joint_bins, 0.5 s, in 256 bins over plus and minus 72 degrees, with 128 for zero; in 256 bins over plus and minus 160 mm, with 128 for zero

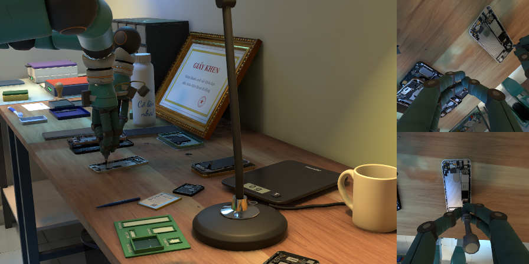R joints 118 50 -94 98 97 -73 154, 511 -80 58, 1 -1 -100, 14 -99 1, 4, tips 0 -10 145, 12 9 146, -12 13 145. L joints 107 35 -73 60 -77 93 -90, 562 48 56, -29 -12 -95, -70 -65 29, 0, tips 0 6 145, 12 -4 146, -12 -3 146. Torso joints 382. Base. Camera 172 -1256 391, 43 87 -25, 90 -45 -2

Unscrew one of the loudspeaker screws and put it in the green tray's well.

128 128 128 128 128 128 128 0 128 131 126 128 125 127 128 126 126 128 128 128 128 128 128 128 0 128 128 128 128 128 128 128 128 128 128 128 128 128
